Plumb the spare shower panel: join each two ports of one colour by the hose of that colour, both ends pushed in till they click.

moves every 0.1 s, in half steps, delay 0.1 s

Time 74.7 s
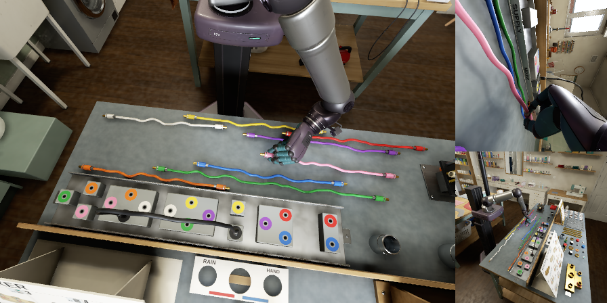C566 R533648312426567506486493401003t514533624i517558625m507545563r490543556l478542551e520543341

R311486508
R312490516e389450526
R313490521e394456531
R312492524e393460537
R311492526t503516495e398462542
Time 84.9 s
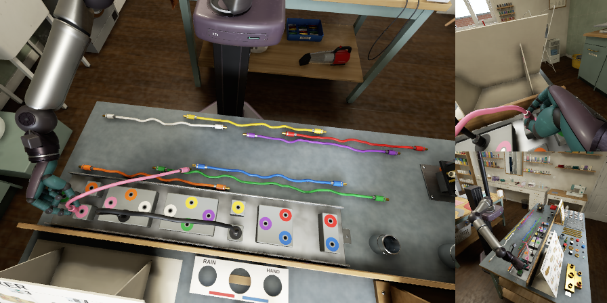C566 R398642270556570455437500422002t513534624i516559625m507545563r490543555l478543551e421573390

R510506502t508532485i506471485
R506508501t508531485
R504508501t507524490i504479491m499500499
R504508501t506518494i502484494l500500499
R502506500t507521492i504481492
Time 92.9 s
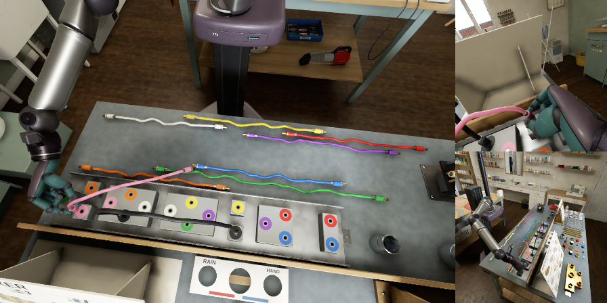C566 R399642271562560450437500422002t513535623i516559625m506546563r490543555l478542550e420578391

R505498503492500490500
hold
hold
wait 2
R502504500
R502508498
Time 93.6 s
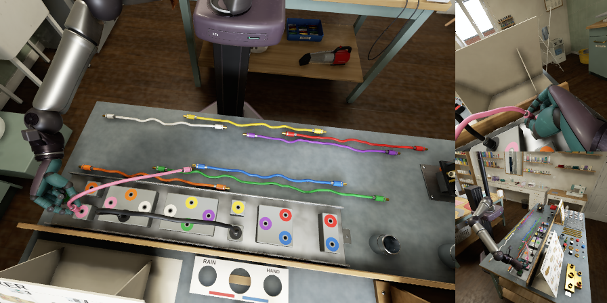C566 R400642271565554447437500422002t513535623i516559625m506546563r490543555l478542550e420582393

R502512498
R502510498
R502510500
R502510502
R503508503
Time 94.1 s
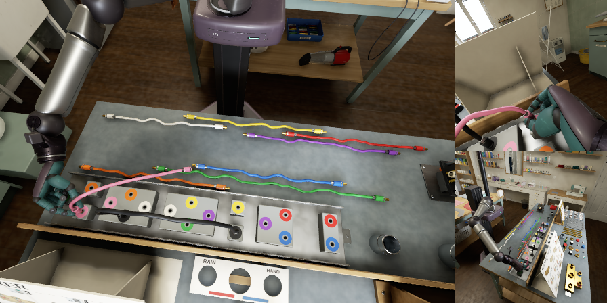C566 R400644270565554447437500422002t513535623i516559625m506546563r490543555l478542550e421584392

R503506503
Rt508531485i506471485
Rt507524490i504477490m500500499
hold
Rt507528487i505473487
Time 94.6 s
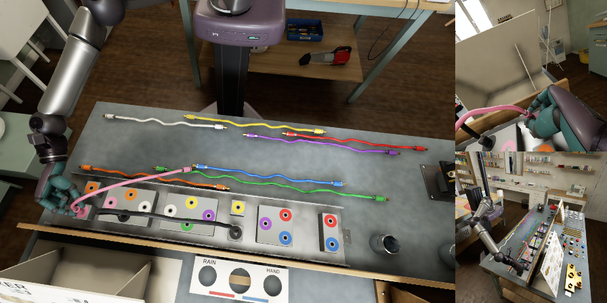C566 R400646270565554447437500422002t514535624i517559625m506546563r490543555l478542550e421585392

R502498500t505521492i501480491
Rt504517494i501483493
R497504503t505521492i503480492
R493508505t506525490i504477490m500500501
R493512505t506529487i505474488
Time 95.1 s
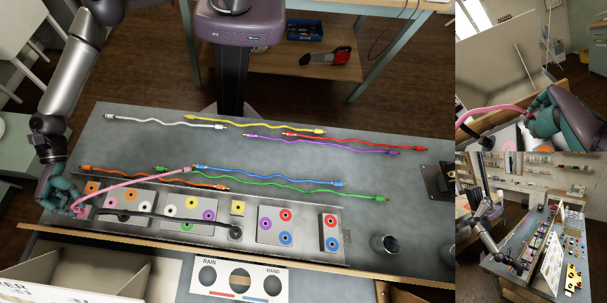C566 R400646270565554447437500422003t515534624i516559625m506545562r490543555l478542550e421586392

R497514505t506532485i506471485
Rt504535482i505468482
hold
hold
hold
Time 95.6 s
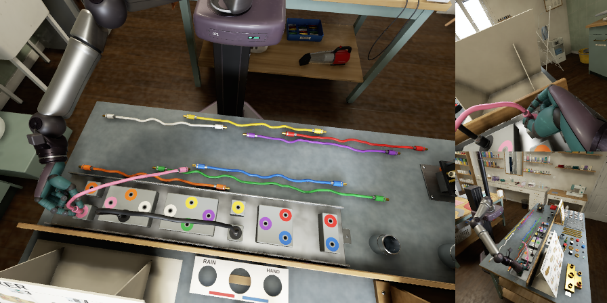C566 R399646271565554447437500422002t517534624i517558625m506545563r490543555l478542550e421587391

R502498502
R502486502
R502478502
R502474502
R499478504t505531485i505470485
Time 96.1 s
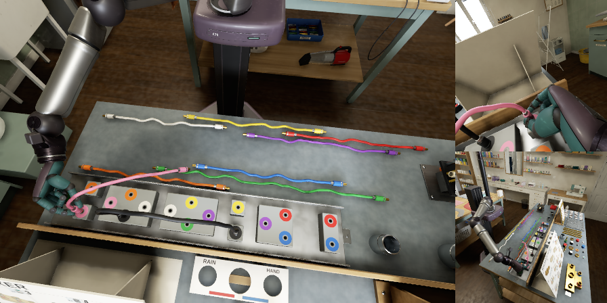C566 R399645271565554447437500422002t515535623i517558625m506545563r490543555l478542550e421585392

R502486502t505524490i504477490m500500499
Rt505516495i502485495
Rt506517494i503483494
Rt506521492i504480491
Rt506525490i504476489m500500501
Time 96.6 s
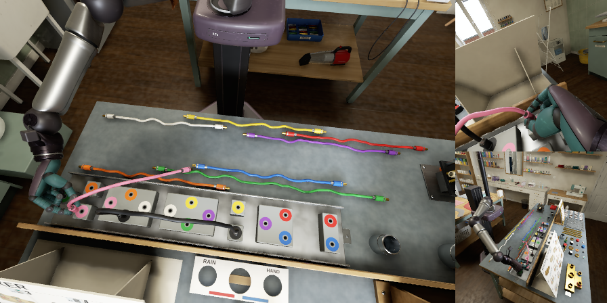C566 R398643271565554447437500422003t513534624i516559625m506545562r490543555l478542550e420583392

Rt507528488i505473487
Rt508532485i504470484
Rt509535483i505468482
hold
hold
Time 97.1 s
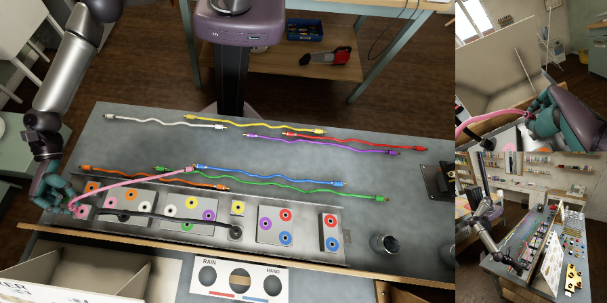C566 R398643271565554447437500422002t512535623i516558625m506545562r490543555l478542550e420583392

hold
hold
hold
hold
R510500502t510535482
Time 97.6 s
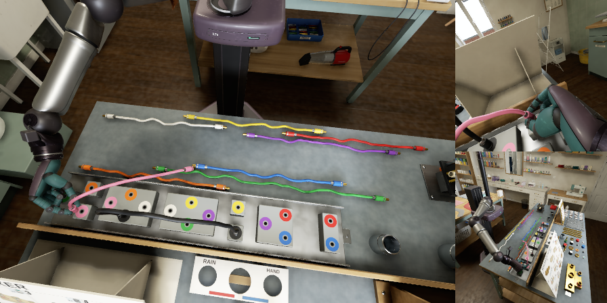C566 R398643271565554447437500422002t512535623i516558625m506545562r490543555l478542550e420583392

R514504501
R514508501
R510510500
R506510501
R504508501t511534482
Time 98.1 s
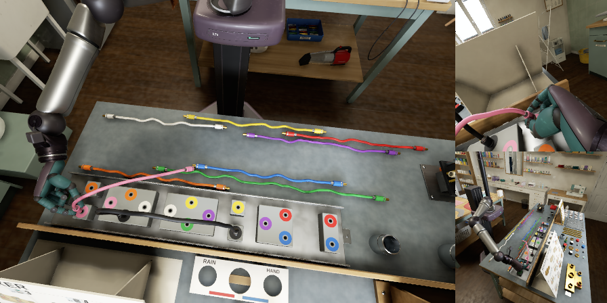C566 R400644271565554447437500422002t512535623i516558625m506545563r490543555l478542550e420584393

R502506502
R502504500
hold
R502502502
R502502502
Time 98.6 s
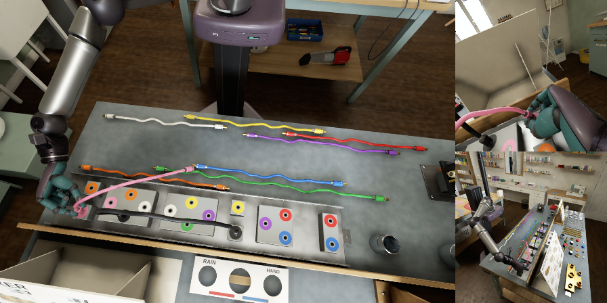C566 R400646270565554447437500422002t513535623i517558625m506545563r490543555l478542550e421585392

hold
hold
hold
R495502503
R489506502
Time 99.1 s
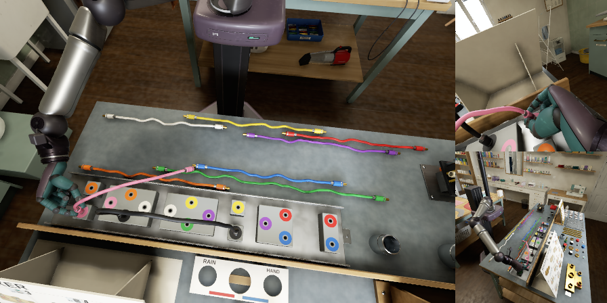C566 R400646270565554447437500422002t514535623i517558625m506545563r490543555l478542550e421585392

R489510502
R495512503
hold
Rt504534483
hold
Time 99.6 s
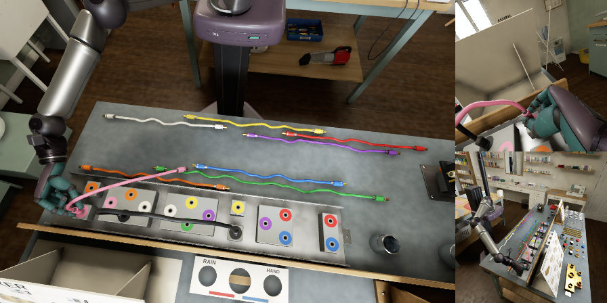C566 R399646270565554447437500422002t518535623i517559625m506545563r490543555l478542550e421587391

hold
R503496505
R503486505
R501478504
R501474504
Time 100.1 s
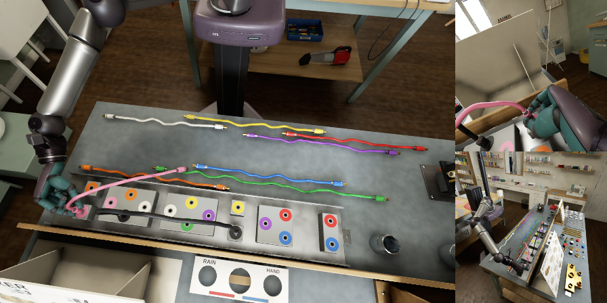C566 R399646270565554447437500422002t516535623i516559625m506545563r490543555l478542550e421586391

R501478504
Rt505531486i506470485
Rt505534483i506467482
hold
hold
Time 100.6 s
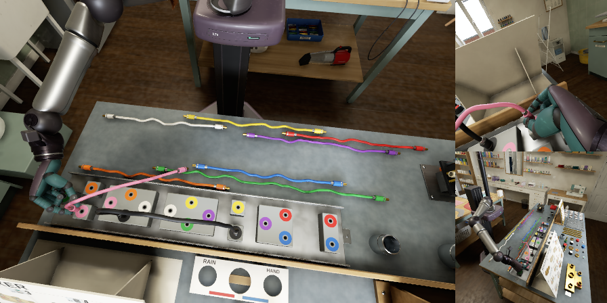C566 R399643271565554447437500422002t515534624i516558625m506545563r490543555l478542550e420583392

hold
hold
hold
hold
hold
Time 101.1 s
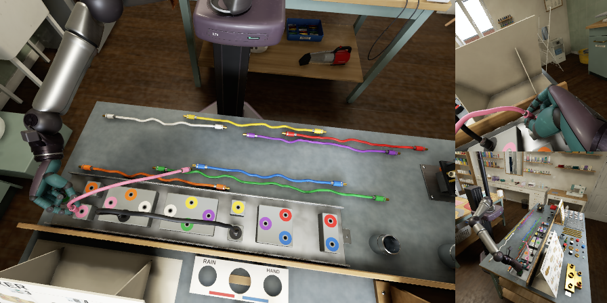C566 R399643271565554447437500422002t513535623i517558625m506545563r490543555l478542550e420583392

hold
hold
R492486519
R481478539
R465476572t508531485i505470484
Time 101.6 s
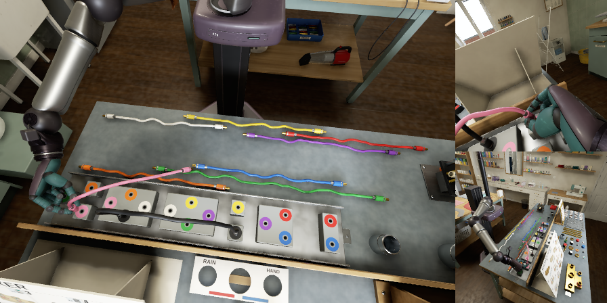C566 R398642272565554447437500422002t513535623i517558625m506545563r490543555l478542550e420583393

R456486594t508524491i504477490m500500499
R450492603506498508500t507516495i502485494
R452494600513496515500t507515495
R462492586519494525500t506518494i503484494
R470496575524492530500t505517494i502485494m500500501
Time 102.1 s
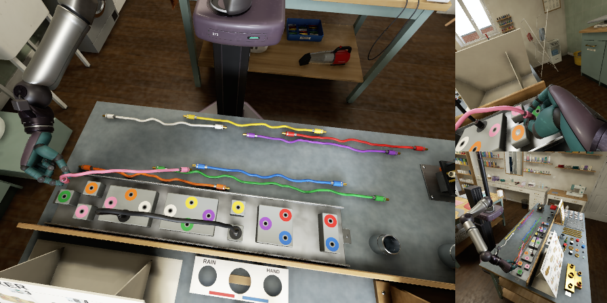C566 R388640291562560450438500422003t515533624i516558625m506545562r490543555l478542550e416577406

R478496567527492535500t505519494i502484494
R486496560528492537500
R493498558528492537500t504517494i502485494
R497500557526492537500
R502502554526492537500t503516494
